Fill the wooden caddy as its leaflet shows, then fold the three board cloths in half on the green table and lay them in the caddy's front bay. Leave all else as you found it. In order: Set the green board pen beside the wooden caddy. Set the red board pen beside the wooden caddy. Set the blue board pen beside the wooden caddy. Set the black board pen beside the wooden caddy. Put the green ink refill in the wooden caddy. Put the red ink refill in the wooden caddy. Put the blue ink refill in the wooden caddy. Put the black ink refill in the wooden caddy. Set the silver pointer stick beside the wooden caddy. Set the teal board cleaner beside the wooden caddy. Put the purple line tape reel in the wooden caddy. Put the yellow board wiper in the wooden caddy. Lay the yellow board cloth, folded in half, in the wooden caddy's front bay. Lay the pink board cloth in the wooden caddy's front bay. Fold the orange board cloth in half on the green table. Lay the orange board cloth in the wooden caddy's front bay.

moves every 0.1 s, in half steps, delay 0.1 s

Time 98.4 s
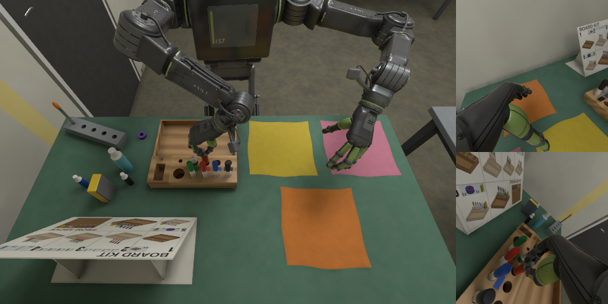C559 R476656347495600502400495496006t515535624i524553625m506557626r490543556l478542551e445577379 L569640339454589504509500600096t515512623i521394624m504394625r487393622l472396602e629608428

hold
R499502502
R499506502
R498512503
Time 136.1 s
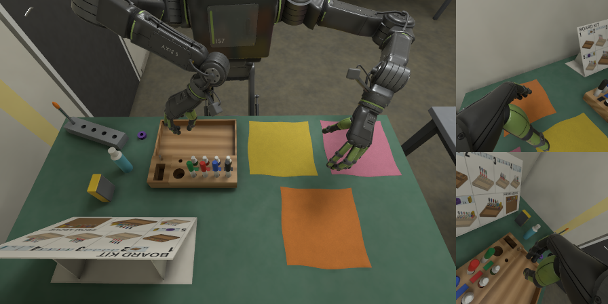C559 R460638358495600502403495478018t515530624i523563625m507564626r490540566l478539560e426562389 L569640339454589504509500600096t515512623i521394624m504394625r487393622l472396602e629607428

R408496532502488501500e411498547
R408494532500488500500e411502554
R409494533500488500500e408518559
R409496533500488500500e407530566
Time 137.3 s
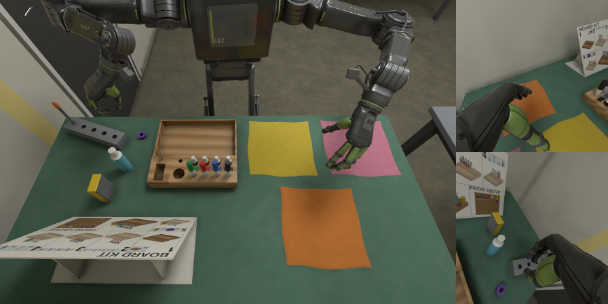C559 R400636377495600500414496450018t515530624i523564625m507564626r490540566l478539560e369591439 L569639339454589504509500600096t515512623i521394624m504394625r487393622l472396602e629607428

R410496531499488502500e498592595
R410496531499486502500
R411496534500486500500
R412492532500486500500
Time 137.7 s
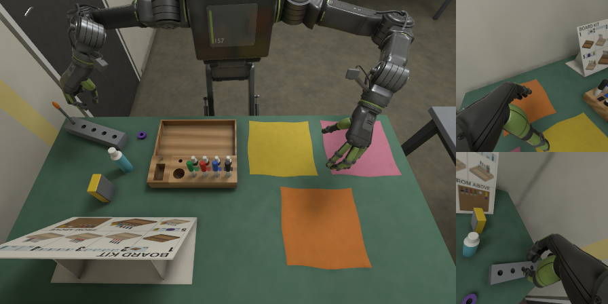C559 R377635384495600499420496441018t515530624i523564625m507564626r490540566l478539560e369616465 L569639339454589504509500600096t515512623i521394624m504394625r487393622l472396602e629607428

R410496531500486503500e521550552
R412496530499486502500e521542542
R412494530499488502500e519532536
R413494531499486502500e516522526
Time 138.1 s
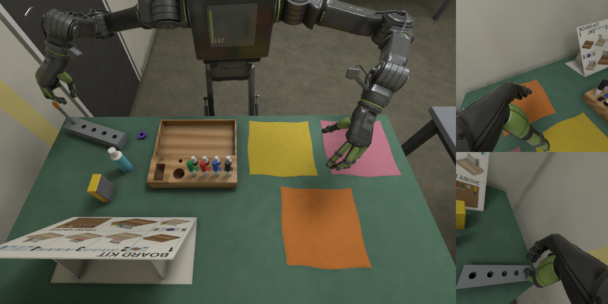C559 R359634390495600498425495434018t515530624i523564625m507564626r490540566l478539560e372623473 L569639339454589504509500600096t515512623i521394624m504394625r487393622l472396602e629607428

R420496528500484500500e511518518
R430500525500486500500e508512513
R443508520499492502500e507508510
R461518513500496503500e507510510
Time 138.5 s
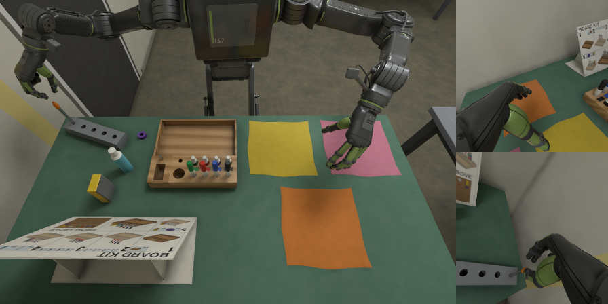C559 R341635397496600498433495426018t515530624i523564625m507564626r490540566l478539560e375628478 L568639339454589504509500600096t515512623i521394624m504394625r487393622l472396602e629607428

R477528508
R489530505
R499522502
R502510501
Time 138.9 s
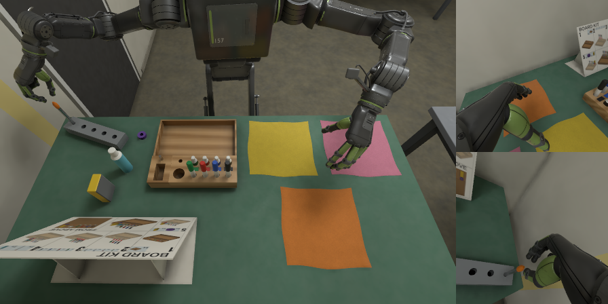C559 R337641398495600498433495426018t515530624i523564625m507564626r490540566l478539560e377629480 L568639339455589504509500600096t515512623i521394624m504394625r487393622l472396602e629607428

hold
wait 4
R504498498
hold
R503498500
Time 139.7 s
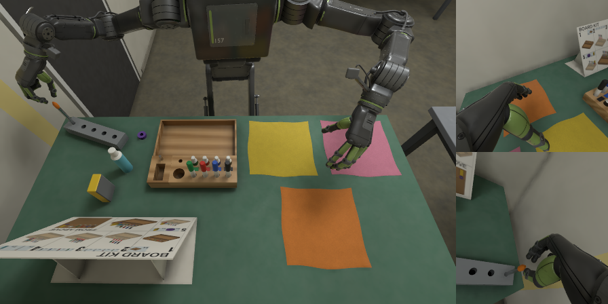C559 R337642397495600498433495426018t515530624i523564625m507564626r490540566l478539560e377630481 L568639339454589504509500600096t515512623i521394624m504394625r487393622l472396602e629607428

hold
hold
R502502501t500496500i500504500m500504500
R502506501
R502512501
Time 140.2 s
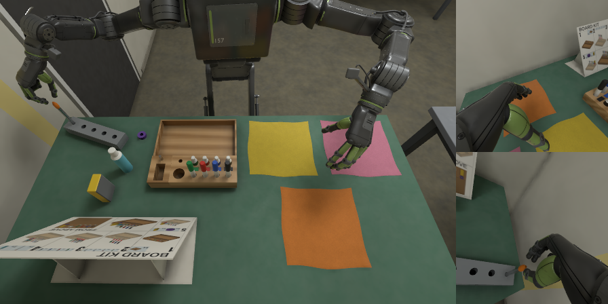C559 R338642397495600498433495426022t515528624i523565625m507566625r490540566l478539560e377630481 L569639339454589504509500600096t515512623i521394624m504394625r487393622l472396602e629607428

R499518502
R499524502
R500528500e508514506
R502526501
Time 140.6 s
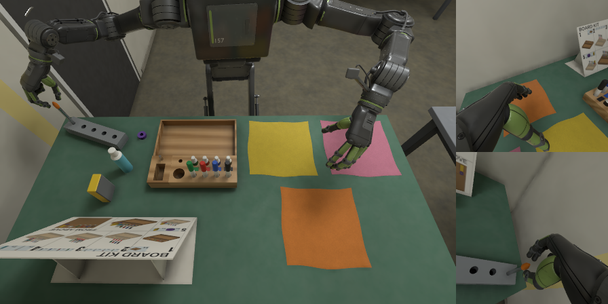C559 R337647398495600498433495426026t515526624i524567625m507567626r490540566l478539560e378631482 L569639339454589504509500600096t515512623i521394624m504394625r487393622l472396602e629607428

R502520501
R502512501
R500508500
hold
